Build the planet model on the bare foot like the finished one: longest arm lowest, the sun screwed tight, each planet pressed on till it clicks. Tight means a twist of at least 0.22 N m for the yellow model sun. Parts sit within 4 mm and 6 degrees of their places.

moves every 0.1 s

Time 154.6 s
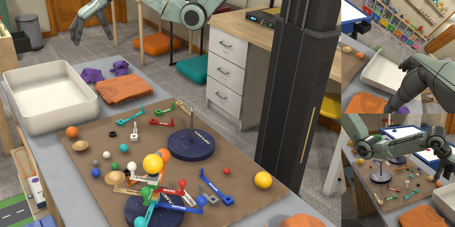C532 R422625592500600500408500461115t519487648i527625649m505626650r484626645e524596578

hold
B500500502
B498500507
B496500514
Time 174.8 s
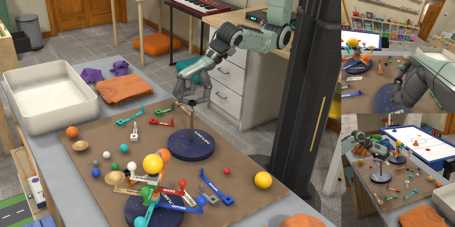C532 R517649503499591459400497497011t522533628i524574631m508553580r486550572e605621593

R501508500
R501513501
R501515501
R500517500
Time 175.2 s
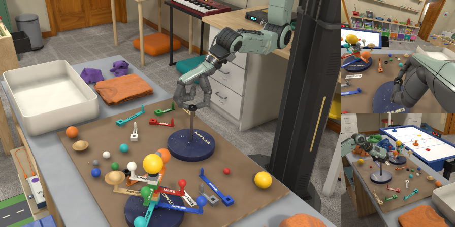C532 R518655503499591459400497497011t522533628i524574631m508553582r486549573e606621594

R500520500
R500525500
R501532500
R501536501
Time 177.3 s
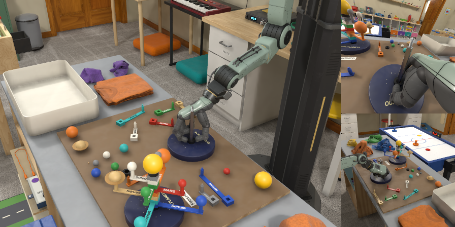C532 R518687503499591459400497497014t523531628i523576632m508553579r486550571e606621594

Rt500493501i499510499m500499505r500499504
Rt499494500m500500507r500499506
Rt499498500m500500507r500499506
Rm500500505r500499505
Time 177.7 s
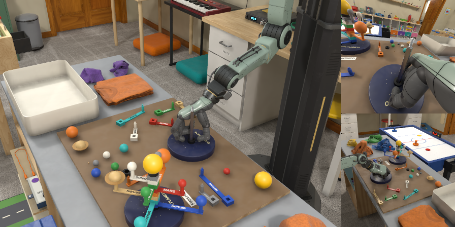C532 R518687503499591459400497497025t523525629i522586631m508552586r486549576e605621594

Rm500500504
R500496502t499500500
R500487505r500500501
R500475507501497500500t500501500
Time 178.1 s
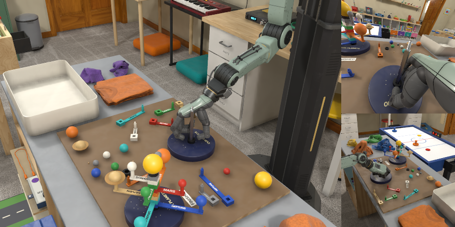C532 R518685504499591459400497497025t522525629i522586631m508552589r487548579e606621595

R499463508503491500500t500502500
R498455505505485500500
R498452501506480500500
R498452497506478500500
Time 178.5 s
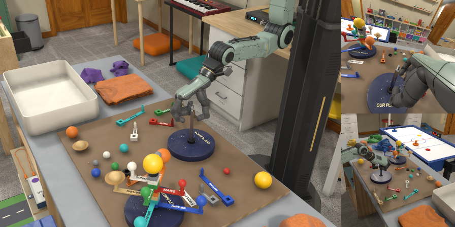C532 R518666507506594466403498476023t522527629i522586631m508552589r487548580e607621594

R497454489507476501500
R496458478508474502500
R494467463508472503500
R491477450507472504500
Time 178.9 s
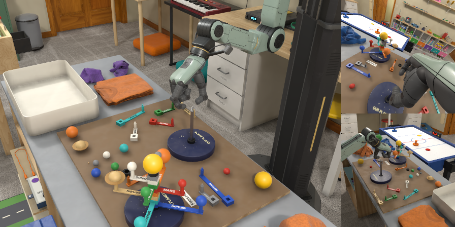C532 R516648498513597481420499441023t522527629i522586631m508552590r487548580e593621583

R492486444507473504500
R494491443506473505500
R499499446505473506500
R505508450504473506500
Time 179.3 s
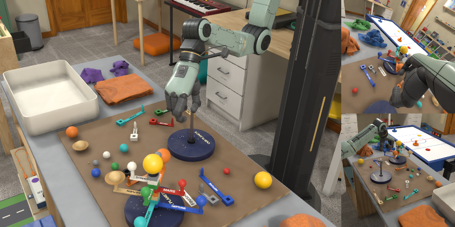C532 R514645474510599496451502413023t522527629i522586631m508552590r487548580e576614564

R510518454503473507500
R514526457502473508500
R518533460502473508500
R520538463501473508500
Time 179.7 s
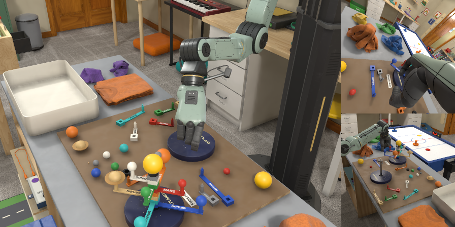C532 R519655455499600504491504400023t522527629i522586631m508552590r487548580e571608550

R522539467499475508500
R522539470499477508500
R519536474499479507500
R516531478498482505500
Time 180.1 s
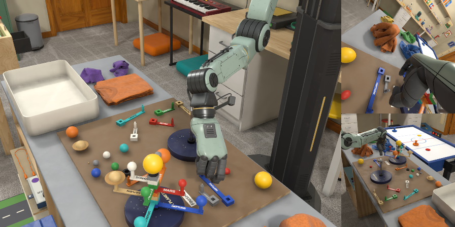C532 R528672442486599502527505404023t522527629i522586631m508552590r487548580e569602540

R515528481498484504500
R514526483498486504500
R512522485498488504500
R509516489498491503500
